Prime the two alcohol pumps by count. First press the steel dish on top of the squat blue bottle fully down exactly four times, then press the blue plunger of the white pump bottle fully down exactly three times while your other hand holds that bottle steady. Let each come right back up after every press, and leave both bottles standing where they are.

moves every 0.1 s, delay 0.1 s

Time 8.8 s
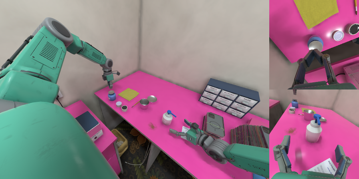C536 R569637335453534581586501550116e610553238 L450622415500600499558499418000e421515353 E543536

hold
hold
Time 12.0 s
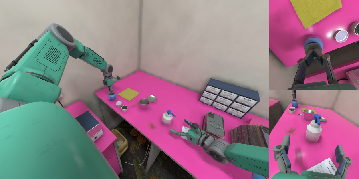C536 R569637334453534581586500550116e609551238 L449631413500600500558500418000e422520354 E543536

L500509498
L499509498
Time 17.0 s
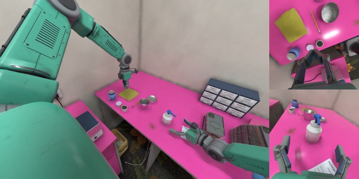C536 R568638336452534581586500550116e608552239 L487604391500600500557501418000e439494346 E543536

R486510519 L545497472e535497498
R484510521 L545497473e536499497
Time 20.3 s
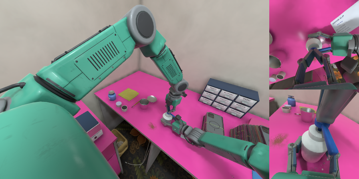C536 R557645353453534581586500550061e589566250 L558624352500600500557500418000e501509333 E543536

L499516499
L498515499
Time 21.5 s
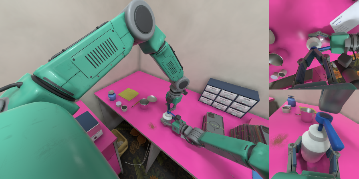C536 R556644353453534581586500550061e589565249 L557620352500600500557500418000e500506332 E543536

L500514498
R500497498 L499516498
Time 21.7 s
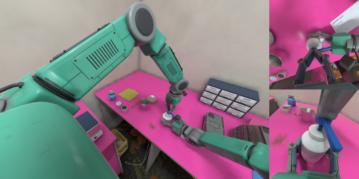C536 R556645353453534581586500550061e589565249 L557622352500600500557500418000e500507332 E543536

L499517498
L499517498
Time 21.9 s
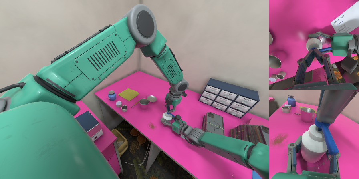C536 R557645353453534581586500550061e589566249 L558624352500600501557500418000e501508333 E543536

L499516498
L499513498
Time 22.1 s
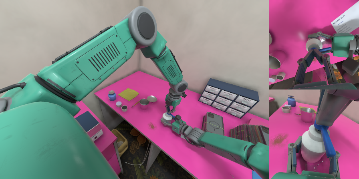C536 R557645354453534581586500550061e589566250 L558625352500600501557500418000e502509333 E543536

L499504498
L499494498e496501504
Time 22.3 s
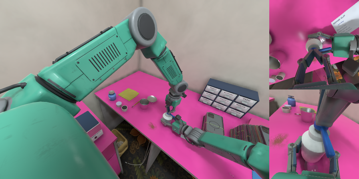C536 R557645354453534581586500550061e589566250 L558625352500600501557500418000e502509333 E543536

L499489499
L500487499
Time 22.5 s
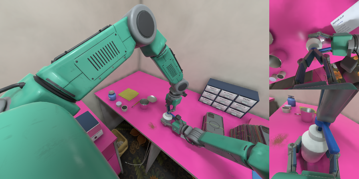C536 R557645354453534581586500550061e589566250 L558623352500600501557501418000e501508333 E543536

hold
L500497498
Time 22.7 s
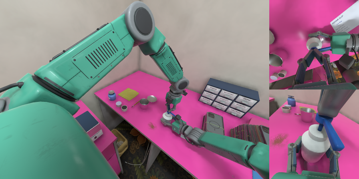C536 R557644353453534581586500550061e589565249 L557621352500600500557500418000e499506333 E543536

L499507497
L499513498
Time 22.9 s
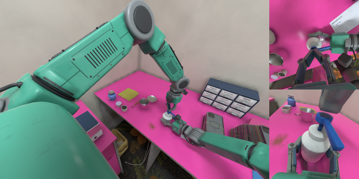C536 R556644353453534581586500550061e589565249 L557620352500600500557500418000e499506333 E543536

L499515498
L499517498
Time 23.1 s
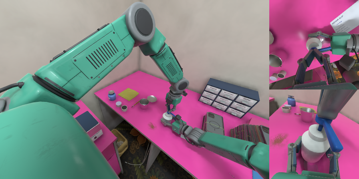C536 R557644353453534581586500550061e589565249 L557622351500600500557500418000e500507333 E543536

L499517498
L499517498
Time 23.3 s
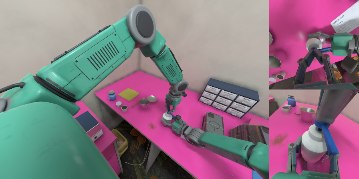C536 R557645353453534581586500550061e589566249 L558624352500600501557500418000e501509333 E543536

L499516498
L499515498
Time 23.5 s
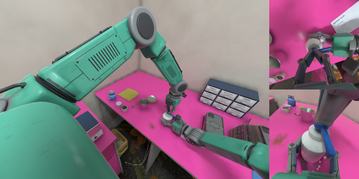C536 R557645354453534581586500550061e589566250 L558625352500600501557500418000e502510334 E543536

hold
hold
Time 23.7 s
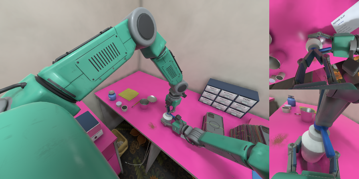C536 R557645354453534581586500550061e589566250 L558625352500600501557500418000e502510334 E543536

L498504498
L498492498
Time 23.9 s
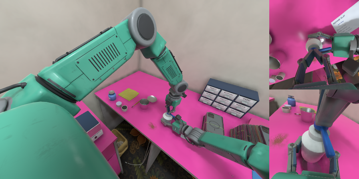C536 R557645354453534581586500550061e589566250 L558625352500600501557500418000e502510334 E543536

L498481498
R499497498500500500540 L499471498
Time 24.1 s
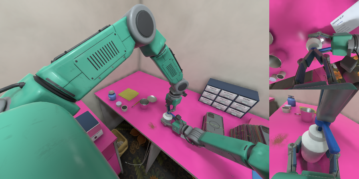C536 R557644354453534581586500550061e589566250 L558622352500600501557500418000e500507333 E543536

R500497498500500500540 L500460498
R499497497500500500540 L499456498
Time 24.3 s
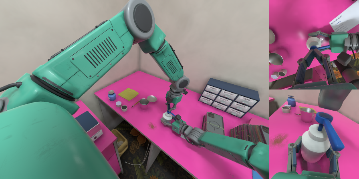C536 R556644353453534581586500550061e589565249 L557617351500600500557500418000e498503332 E543536

R499498497501500500540 L499456498e486481499
R501498496501500500540 L500457498500500500540
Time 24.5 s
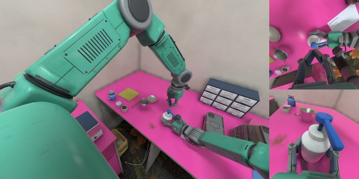C536 R556644353453535581586500550061e589565249 L557608351500600500557500418000e496498330 E543536

R507498486500500500540 L500462499500500500540
R513495475500500500519 L500468498500500501540
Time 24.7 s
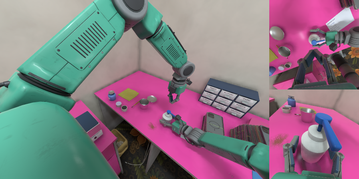C536 R557645353453534581586500550097e589565249 L557599351500600501557500418000e492493330 E543536

R520489464 L500475498500500501540
R523481459500500500500e538473481 L501482498500500500540
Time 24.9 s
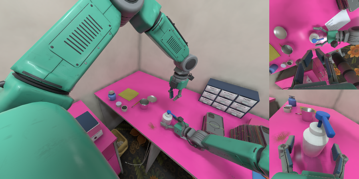C536 R559644348453534581587500550102e595563246 L557593351500600500557500418023e490490328 E543536

R520474463e533467481 L500490498500500500540
R513471472e524468484 L500496499500500500540
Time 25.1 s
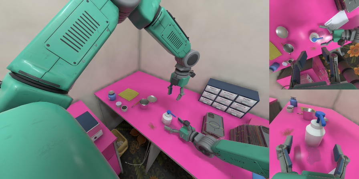C536 R564640340453534582587500550115e604557242 L557589351500600500557500418055e489488328 E543536

R508473483 L499499499500500500536
R504479490
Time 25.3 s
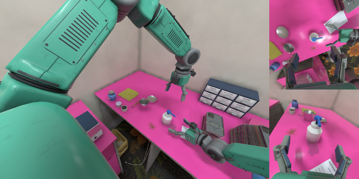C536 R567635334454534582587500550116e609550238 L557588351500600500557500418095e488488328 E543536

R501488495
hold
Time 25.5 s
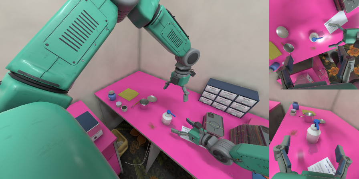C536 R568630332453534581587500550116e612546237 L557588351500600500557500418116e488488328 E543536

L500498499
hold
